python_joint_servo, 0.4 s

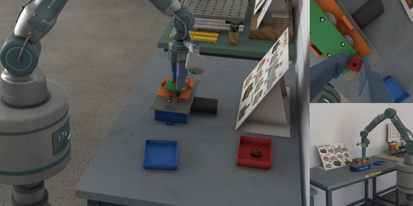R joints -20 30 102 0 48 162, 543 190 147, 1 0 -100, 62 -79 0, 26. Torso joints 208. Base. Camera 867 -1450 941, -22 86 -46, 97 25 2
arm.servo_j([-0.355, 0.522, 1.778, 0.002, 0.832, 2.827])
arm.gripper.move(0.026)
torso.move(0.208)
base.move(0.000, 0.000, 0.000)

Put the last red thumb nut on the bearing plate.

arm.servo_j([-0.356, 0.527, 1.771, -0.002, 0.843, 2.878])
arm.gripper.move(0.040)
